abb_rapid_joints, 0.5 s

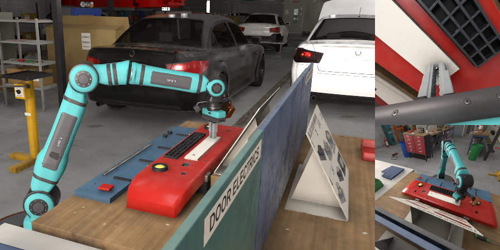R joints -34 17 82 0 81 -30, 698 426 86, 0 0 -100, -90 44 0, 8. Camera 1330 -1112 619, -43 86 -28, 89 45 2
MoveAbsJ [-33.8,16.8,82.4,0.0,80.7,-29.8], vmax, fine, tool0;
g_MoveTo 7.7;

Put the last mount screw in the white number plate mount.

MoveAbsJ [-33.9,16.9,82.7,0.0,80.1,45.9], vmax, fine, tool0;
g_MoveTo 0.3;
